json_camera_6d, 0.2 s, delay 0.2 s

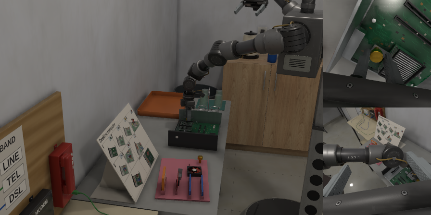R 425 -476 1912, -59 69 -42, -73 -24 64, 110. L 152 60 2203, -1 94 35, 14 35 -93, 28. Base. Camera 893, 1 -94 -35
{"right": {"position": [0.425, -0.476, 1.912], "rotation": [-0.336, -0.687, -0.644, -0.731, -0.241, 0.639], "gripper": 0.110}, "left": {"position": [0.152, 0.060, 2.203], "rotation": [0.990, -0.041, 0.134, 0.140, 0.350, -0.926], "gripper": 0.028}, "base": [0.000, 0.000, 0.000]}

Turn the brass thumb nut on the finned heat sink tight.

{"right": {"position": [0.424, -0.476, 1.913], "rotation": [-0.336, -0.687, -0.644, -0.731, -0.241, 0.639], "gripper": 0.110}, "left": {"position": [0.153, 0.061, 2.204], "rotation": [0.755, -0.226, 0.616, 0.656, 0.272, -0.704], "gripper": 0.028}, "base": [0.000, 0.000, 0.000]}
